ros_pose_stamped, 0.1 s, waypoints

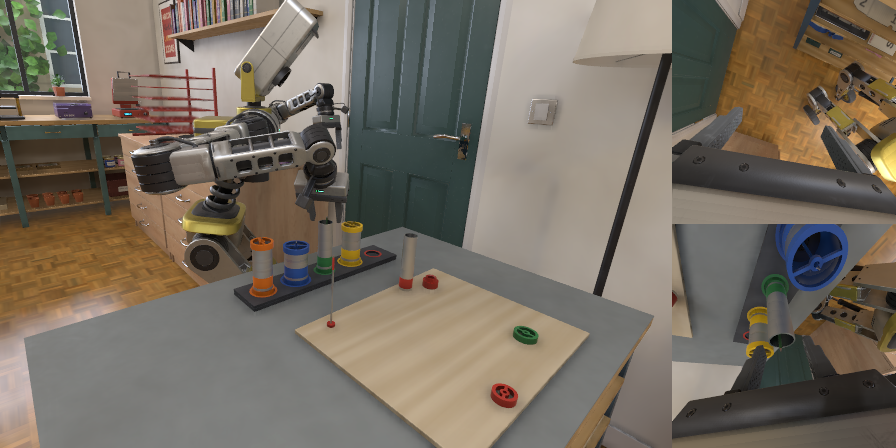R 229 -357 154, 15 50 -85, -96 28 0, 52. L 299 295 227, 11 -13 -98, -74 -68 0, 110. Base. Camera 145 -1204 427, 12 94 -32, 99 -11 4
right_pose: {position: {x: 0.2293, y: -0.3568, z: 0.1545}, orientation: {x: -0.579, y: 0.768, z: 0.163, w: 0.220}}
right_gripper: {position: 0.0518}
left_pose: {position: {x: 0.2987, y: 0.2947, z: 0.2268}, orientation: {x: 0.912, y: -0.401, z: 0.079, w: 0.037}}
left_gripper: {position: 0.1100}
base: {forward: 0.0000, left: 0.0000, turn_left: 0.000}

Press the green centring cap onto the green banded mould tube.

right_pose: {position: {x: 0.2293, y: -0.3568, z: 0.1745}, orientation: {x: -0.574, y: 0.771, z: 0.164, w: 0.219}}
left_pose: {position: {x: 0.2994, y: 0.2953, z: 0.2264}, orientation: {x: 0.911, y: -0.403, z: 0.082, w: 0.037}}
base: {forward: 0.0000, left: 0.0000, turn_left: 0.001}
